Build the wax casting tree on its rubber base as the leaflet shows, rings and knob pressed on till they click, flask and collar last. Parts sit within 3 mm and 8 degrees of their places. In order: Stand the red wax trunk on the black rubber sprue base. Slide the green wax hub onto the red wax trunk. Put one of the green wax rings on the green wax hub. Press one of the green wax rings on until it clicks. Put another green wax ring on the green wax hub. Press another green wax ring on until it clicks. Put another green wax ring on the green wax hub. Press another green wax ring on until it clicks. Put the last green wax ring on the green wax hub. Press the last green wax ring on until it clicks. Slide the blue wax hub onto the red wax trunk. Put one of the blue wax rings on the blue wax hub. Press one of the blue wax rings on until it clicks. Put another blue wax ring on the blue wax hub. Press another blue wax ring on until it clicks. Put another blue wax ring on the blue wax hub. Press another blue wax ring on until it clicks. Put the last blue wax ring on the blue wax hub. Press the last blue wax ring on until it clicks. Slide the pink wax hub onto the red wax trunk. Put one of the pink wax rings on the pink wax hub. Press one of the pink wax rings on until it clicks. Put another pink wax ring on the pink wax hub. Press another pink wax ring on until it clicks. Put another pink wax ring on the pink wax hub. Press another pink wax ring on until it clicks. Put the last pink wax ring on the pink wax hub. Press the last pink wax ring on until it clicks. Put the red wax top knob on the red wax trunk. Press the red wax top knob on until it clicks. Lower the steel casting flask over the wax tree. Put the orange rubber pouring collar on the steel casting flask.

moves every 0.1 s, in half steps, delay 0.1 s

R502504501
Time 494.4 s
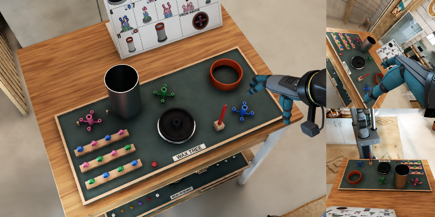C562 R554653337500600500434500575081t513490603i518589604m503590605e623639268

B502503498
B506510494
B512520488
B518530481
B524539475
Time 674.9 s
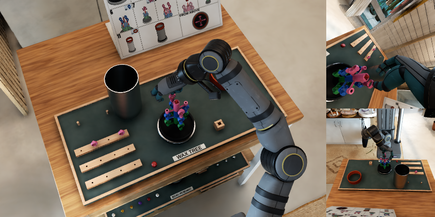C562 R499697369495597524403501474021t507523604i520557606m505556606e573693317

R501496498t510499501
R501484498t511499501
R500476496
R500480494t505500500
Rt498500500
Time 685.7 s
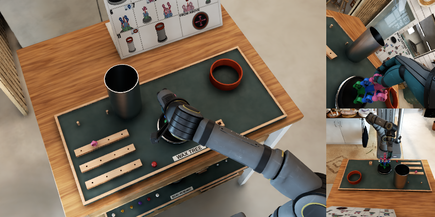C562 R499701361507598518462486592000t514534603i520545605m506545605e578671287

R503502497t500497500i500502500m500502500
R503498497t500497500i500503500m500503500
R503486497t500492500i500507500m500508500
R503474497t500489501i500508500m500508500
R500468500498502499500t499492502i500507501m500507501
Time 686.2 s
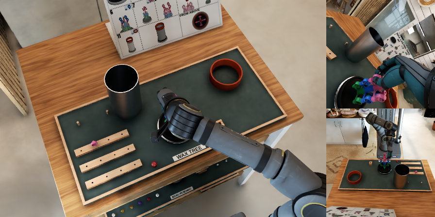C562 R500700361507598518462486592009t513529603i520550604m506551604e578671287

R497470507498502495500t499496501i500505501
R493482512497502492500e451490528
R492492516497500492500
R496500511496500494500
Rt500499500
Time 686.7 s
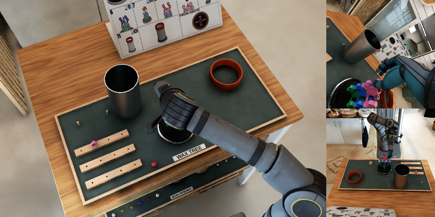C562 R498695364511598516463489592021t513523604i520556605m506556605e573669289

hold
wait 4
R507506494502498501500
R508508495
R508512495
R507516494
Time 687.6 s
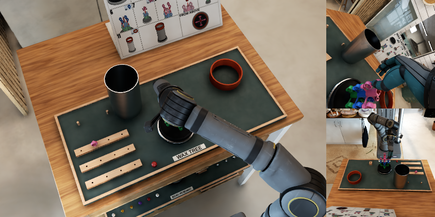C562 R498695364512598516462490592021t513522604i520556605m506556605e571669289

R506520496t500499501
R506522496
Rt500496502
Rt499493502
R509508499t498490502
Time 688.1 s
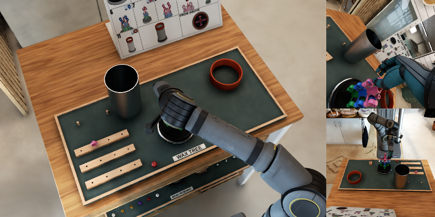C562 R498696364512598516462489592015t514529603i520556605m506556605e572669289

R508498501t498489503
R506486500t498488503
R504478500t498489502
R506480496t499494500
Rt501502499
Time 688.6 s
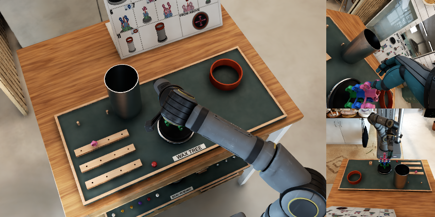C562 R498694365512598516462490592026t512518606i520556605m506556605e571669289

Rt501505499
R504502495t501505499
hold
hold
Rt500501500
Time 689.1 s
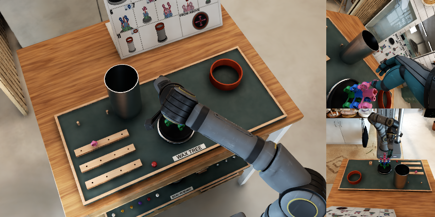C562 R498692365512598516462489592022t513522604i520556605m506556605e571668289

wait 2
R498496493
R491492490501500503500
R468504483500500506500t500505499i500498499m500497499e469500520
R447524475500500511500t500502500i500499500m500499500e464500522
R424546469499500513500t500505499i500498500m500498499e455498523
R411558464501500515500t501509498i499496500m500496499e447496520
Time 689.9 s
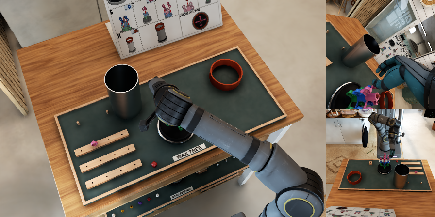C562 R493692363510598516462488592018t513524604i520555605m506555605e568668290

R404566461501500515500t500499500i500500501m500501500e439494519
R402568460500498517500i500501500e436498520
R401566462500498517500m500502501e433502523
R403566463500498517500
R400566464500500517500
